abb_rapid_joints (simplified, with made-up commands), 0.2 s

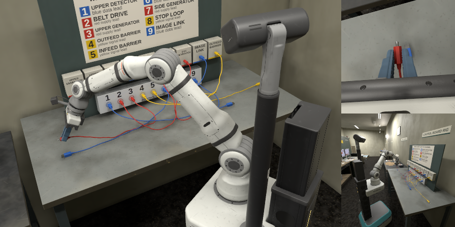R joints -14 35 83 30 42 -59, 716 233 117, 30 41 -86, 80 -60 -1, 13. Torso joints 428. Base. Camera -336 871 936, 52 -66 -54, -81 -59 -6
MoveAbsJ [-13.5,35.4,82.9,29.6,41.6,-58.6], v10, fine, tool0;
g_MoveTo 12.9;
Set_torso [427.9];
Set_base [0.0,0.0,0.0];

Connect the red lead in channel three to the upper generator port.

MoveAbsJ [-13.8,32.6,83.4,23.6,39.7,-44.7], v150, fine, tool0;
g_MoveTo 0.0;
Set_base [-0.1,0.0,0.0];
